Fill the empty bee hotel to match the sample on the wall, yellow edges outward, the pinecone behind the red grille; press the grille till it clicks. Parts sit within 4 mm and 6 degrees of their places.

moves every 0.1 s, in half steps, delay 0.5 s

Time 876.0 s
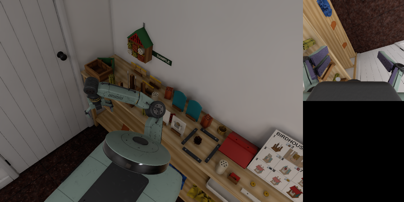C547 R443740442504599512409509459120e522718434

hold
R500496500
R500484500e500484500
R500470500e500468500
R500456500e500456500
R500448500e496454498
R500446500e496452498
R500452500e498454499
R500458500e500456500
R500456500e500456500
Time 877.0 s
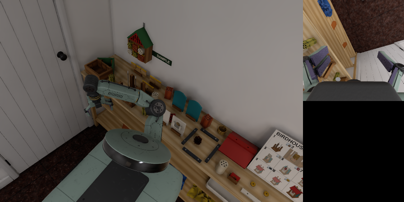C547 R443736442504599512409509459120e521715434

R500456500e500456500
R500456500e500456500
R500460500e500458500
R500460500e502458501
R500468500e503460503
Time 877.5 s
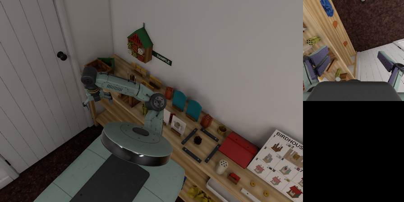C547 R443723442504599512409509459120e521703433

R500482500e505474502
hold
hold
R500500500
hold
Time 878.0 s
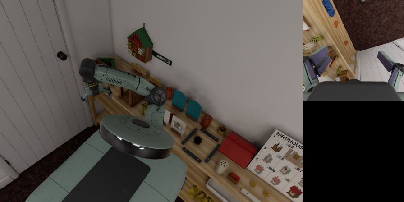C547 R443712442504599512409509459120e521692433

hold
B501501501
B502504502
B504508504
B506513506
B508517509
B510522511
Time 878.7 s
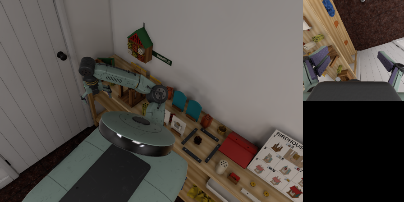C547 R443711442504599512409509459120e522689434

B512525513
B514529515
B515532516
B517536518
B518538519
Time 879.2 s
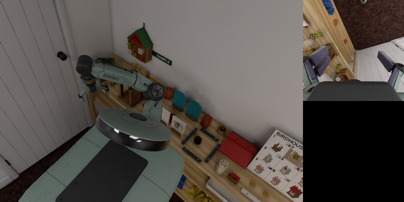C547 R438711446504599512410509457120e517689439

B519540520
B519542521
B520545523
B521545523
B522547524
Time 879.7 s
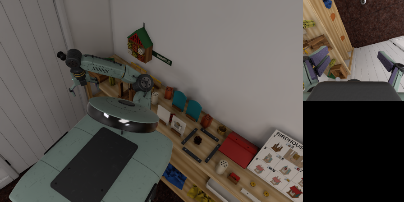C547 R421710457503599513412509452120e501689455

B522547524
B522547524
B522547524
B521545523
B520544523
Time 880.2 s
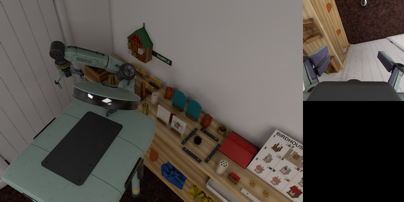C547 R397711473502599513416509446120e476689477

B520543522
B519540520
B518538519
B516535518
B515532517
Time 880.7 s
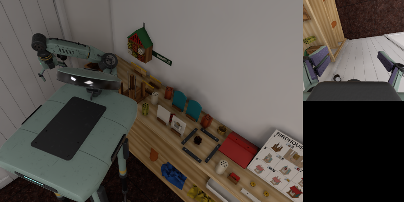C547 R369711487501599513421509439120e448689498

B513528515
B512525512
B510521510
B508517509
B506513507
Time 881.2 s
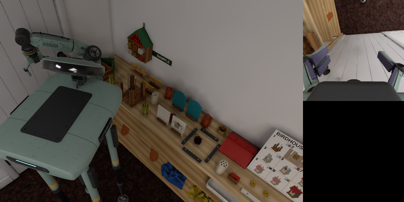C547 R344711498500599513426509433120e422689514

B504509504
hold
hold
hold
R510502502500504500460
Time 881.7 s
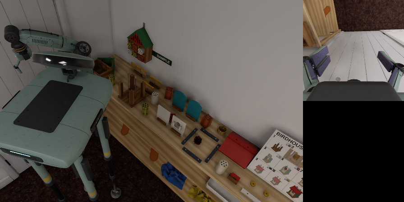C547 R329711503500599513429509430120e406689523

R520508509502510501460
R543514517501520503460
R561518525503528503460
R574520531503534503460e583506511
R580524532503536503460e592506506
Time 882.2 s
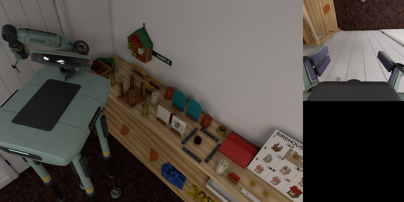C547 R326711504500599513430509429120e403689524

R584524532503538503460e594510505
R584524533505538504460e591514502
R585526536505540504460e594516496
R585526534502538505500e592520491
R585524534502538505500
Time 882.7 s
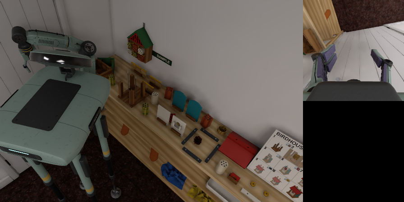C547 R338714509500599515417508444088e416690527

R584524533505538504500
R584524533505540504500
R582526533504538506500e588526472
R584526533504538506500e590522462
R584524533504538506500e593504439
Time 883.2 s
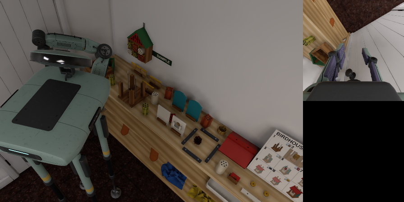C547 R360721517500598518403505476042e441694527

R582524533504538506500e589506435
R584524532504538506500e582520440
R584524533506536507500e575518435
R584524533506538507500e572508423
R584526532506538507500e564514426
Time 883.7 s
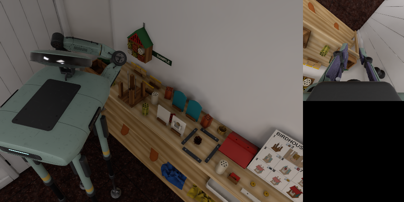C547 R381728526501598522401499510030e464702521

R584526532505538509500e557530438
R584526533505538509500e552538444
R582524533505536509500e544520432
R576522530505534509500e537502422
R569520527506530507500e526502437
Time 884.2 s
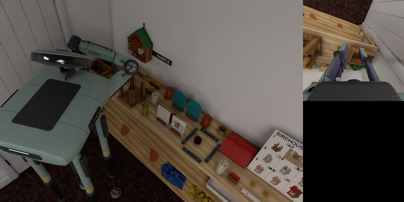C547 R403734535502597525410491542030e485705503

R550514520505522504500e519510463
R531510514503514503500
R515504507
R506500501500502500500
hold
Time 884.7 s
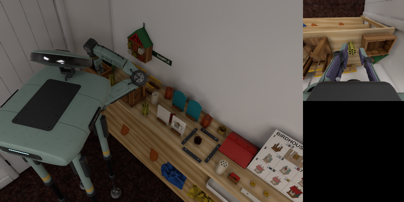C547 R424741543503596528430482569030e498710486

R500500500
hold
hold
R497500501
hold
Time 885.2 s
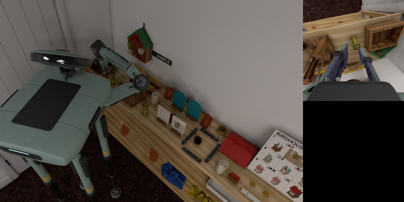C547 R432743546503596529439479576030e501713480

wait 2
R509498504502504501500
R522496510501510503500
R546490521501518507500
R566488530502526510500e511510470
R582486537504534511500e514510465
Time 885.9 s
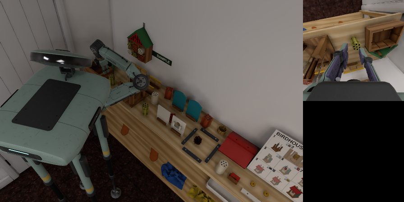C547 R432743546503596529439479576030e501712481

R588486538504536511500e510506467
R593486538505538509500
R594490534504538506500
R594494529504538502500
R599498525503540499500e502494481
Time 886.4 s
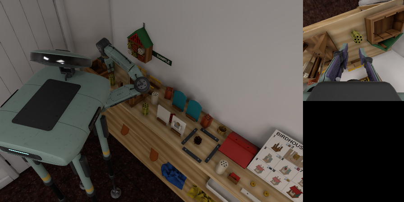C547 R444740552503595530455474585030e503715475

R594506521504538502500e504498477
R592512515506538507500e507510475
R587520511506534516500e512528473
R578522507508530521500
R572526506508528526500
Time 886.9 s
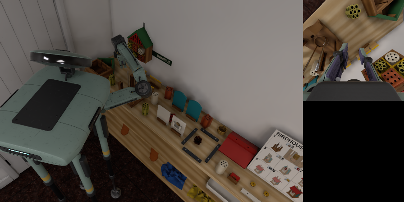C547 R467738560507595531484470594030e505716470

R566528506509526528500
R559528509508522530500
R554526511508520530500e507546484
R550526516509518533500e505540494
R546526519508518535500
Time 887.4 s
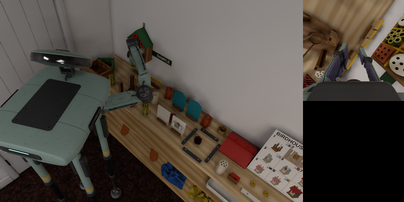C547 R489742563505594533517467593030e507720464

R542524523507516534500
R539522526506514536500
R538522528506512536500
R534524531508510536500
R530528536506510536500
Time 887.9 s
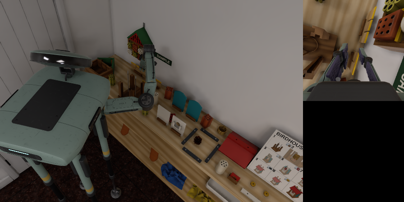C547 R504749566485590540543469585030e509733460

R524534539504510535500e492528536
R510544546503510532500
R498550548504508526500
R489542539503504517500
R489526524
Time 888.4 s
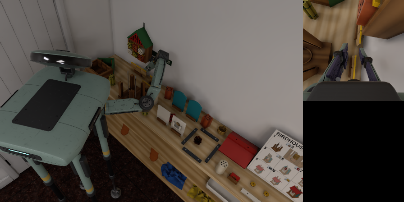C547 R514755573462579548561482578030e509744466

R492512512
hold
hold
hold
hold
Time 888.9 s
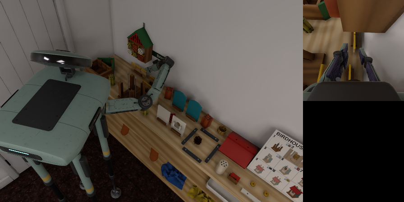C547 R514766584447567552567496574030e506752476

hold
Re504482491
Re508460482
R501498498e511442476
Re509438480
hold
Re501436487
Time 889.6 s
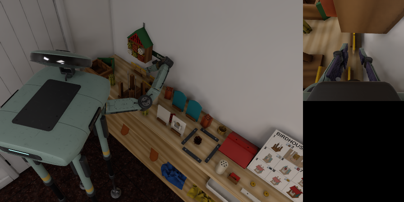C547 R514767585448567552568495574030e506752476

Re498422490
Re494424493
Re491438500
Re489436506
Re485440509
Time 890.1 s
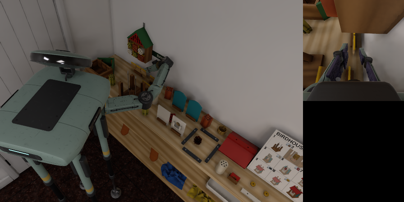C547 R514767585448568552568495574030e508741472

Re483442514
hold
hold
hold
R496508505500500500486
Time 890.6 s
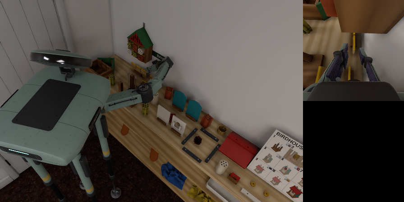C547 R513767585448567552568495574030e506723472

R486518511
R478528519499500502500e505524509
R476532524e506532511
R475532526e505536509
R474530523e505534509
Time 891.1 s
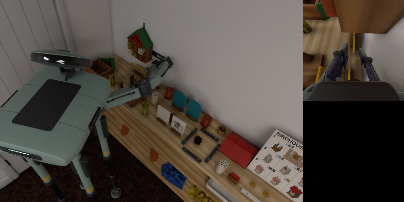C547 R514767585448567552568495574030e504716473

R477530522e504534511
R479530523e503538512
R480526520e502532510
R484520515e501524507
R491510509e500514504
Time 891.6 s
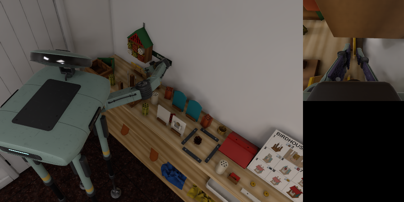C547 R508774590447567552568496574016e505722476

hold
R500500500
R501498498500502500484
hold
R500500500
